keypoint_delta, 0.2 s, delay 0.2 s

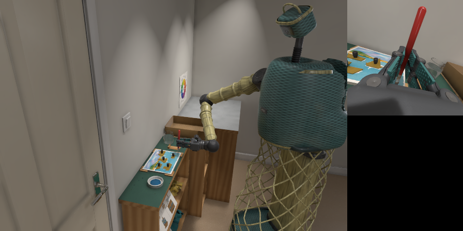R 46 827 1502, -96 4 28, 28 -3 96, 12. Camera 944, 0 38 92, 100 -1 0

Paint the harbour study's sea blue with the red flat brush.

R473492508503500510496503486
